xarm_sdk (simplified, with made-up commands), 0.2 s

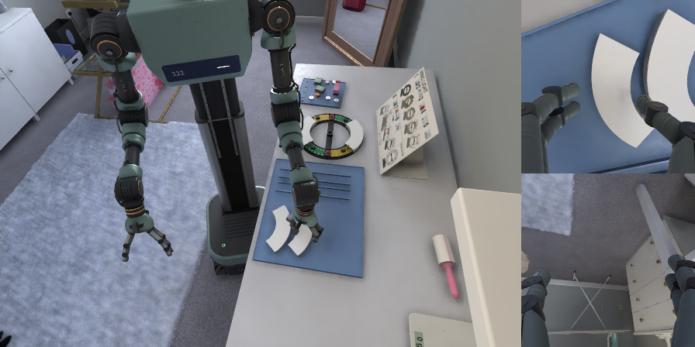R 470 -291 137, 55 0 -83, 0 100 0, 126, tips 0 -75 146, 12 74 147, -12 74 147. L 450 249 78, 0 1 -100, -65 -76 0, 62, tips 0 40 145, 12 -39 146, -12 -39 147. Base. Camera 1014 101 1121, -64 2 -77, 13 99 -8
right.set_servo_cartesian([470.1, -290.8, 136.6, -180.0, 33.5, -179.9])
right.set_gripper_position(850)
right.move_thumb(0.0, -74.9, 145.6)
right.move_index(11.5, 73.7, 146.7)
right.move_middle(-11.5, 73.7, 146.7)
left.set_servo_cartesian([450.0, 249.4, 78.2, -179.9, 0.3, -40.4])
left.set_gripper_position(419)
left.move_thumb(0.0, 40.0, 145.2)
left.move_index(11.5, -39.1, 146.4)
left.move_middle(-11.5, -39.3, 146.9)
base.move(0.0, 0.0, 0.0)

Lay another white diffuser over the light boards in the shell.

right.set_servo_cartesian([470.3, -290.6, 136.6, -179.9, 33.5, -179.9])
right.move_index(11.5, 73.6, 146.8)
right.move_middle(-11.5, 73.6, 146.8)
left.set_servo_cartesian([450.1, 249.5, 78.3, -179.9, 0.2, -40.4])
left.set_gripper_position(421)
left.move_thumb(0.0, 40.2, 145.2)
left.move_index(11.5, -39.4, 146.4)
base.move(0.2, 0.1, -1.5)
